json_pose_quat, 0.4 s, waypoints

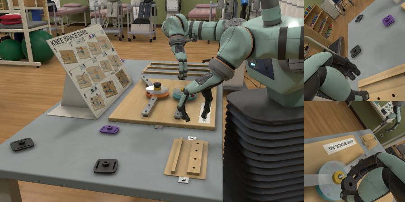R 432 -50 99, 0 -2 -100, 16 99 -1, 23, tips 13 20 104, 21 56 105, 5 55 105. L 521 360 124, 0 0 -100, -100 0 0, 31, tips 13 -18 104, 20 -61 105, 5 -62 105. Base. Camera 759 996 432, -18 -91 -37, -98 20 -1
{"right": {"position": [0.432, -0.050, 0.099], "rotation": [0.001, 0.081, 0.997, -0.008], "gripper": 0.023, "thumb": [0.013, 0.020, 0.104], "index": [0.021, 0.056, 0.105], "middle": [0.005, 0.055, 0.105]}, "left": {"position": [0.521, 0.360, 0.124], "rotation": [0.001, 0.708, -0.706, -0.002], "gripper": 0.031, "thumb": [0.013, -0.018, 0.104], "index": [0.020, -0.061, 0.105], "middle": [0.005, -0.062, 0.105]}, "base": [0.000, 0.000, 0.000]}

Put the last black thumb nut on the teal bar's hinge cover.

{"right": {"position": [0.427, -0.022, 0.099], "rotation": [0.000, 0.037, 0.999, -0.004], "gripper": 0.008, "thumb": [0.014, 0.036, 0.100], "index": [0.019, 0.048, 0.103], "middle": [0.005, 0.049, 0.102]}, "left": {"position": [0.521, 0.361, 0.124], "index": [0.020, -0.060, 0.105], "middle": [0.005, -0.061, 0.105]}}
